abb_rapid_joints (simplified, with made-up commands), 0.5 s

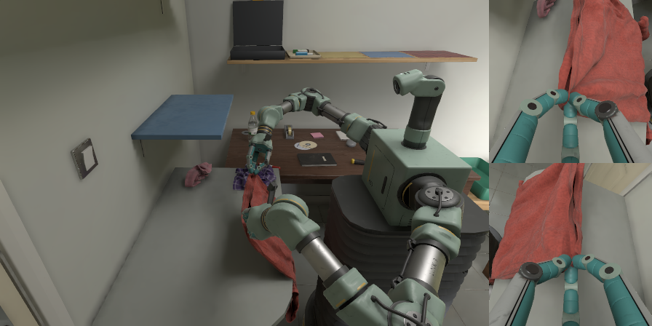R joints 112 55 -108 109 -69 48 -132, 515 -129 999, 24 71 -67, 95 -32 0, 2, tips 0 -7 148, 7 6 148, -7 5 148. L joints 76 59 -58 113 -101 75 -122, 516 176 999, 34 -67 -66, -89 -46 0, 0, tips 0 5 148, 10 -6 149, -6 -3 149. Torso joints 266. Base. Camera 496 806 1543, 5 -88 -48, -100 -5 -2
T_ROB_R: MoveAbsJ [112.2,54.6,-108.1,109.3,-69.3,48.2,-132.0], v10, fine, tool0;
T_ROB_R: g_MoveTo 1.5;
T_ROB_R: Set_thumb [0.0,-7.4,147.5];
T_ROB_R: Set_index [7.2,6.5,147.7];
T_ROB_R: Set_middle [-7.4,5.4,147.9];
T_ROB_L: MoveAbsJ [76.0,59.2,-57.5,112.7,-100.8,75.2,-122.4], v10, fine, tool0;
T_ROB_L: g_MoveTo 0.0;
T_ROB_L: Set_thumb [0.0,5.0,148.0];
T_ROB_L: Set_index [10.2,-5.7,149.3];
T_ROB_L: Set_middle [-5.6,-3.4,149.3];
Set_torso [265.9];
Set_base [0.0,0.0,0.0];

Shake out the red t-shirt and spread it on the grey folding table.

T_ROB_R: MoveAbsJ [111.1,53.5,-108.4,107.7,-70.0,47.1,-131.1], v30, fine, tool0;
T_ROB_R: g_MoveTo 33.7;
T_ROB_R: Set_thumb [0.0,19.5,129.3];
T_ROB_R: Set_index [-24.0,-14.2,119.8];
T_ROB_R: Set_middle [23.8,-13.4,119.8];
T_ROB_L: MoveAbsJ [75.6,58.1,-58.5,110.9,-102.1,74.9,-123.1], v30, fine, tool0;
T_ROB_L: g_MoveTo 41.6;
T_ROB_L: Set_thumb [0.0,-23.1,129.2];
T_ROB_L: Set_index [-26.4,14.6,119.4];
T_ROB_L: Set_middle [29.2,16.9,117.4];
Set_base [0.0,0.2,0.0];
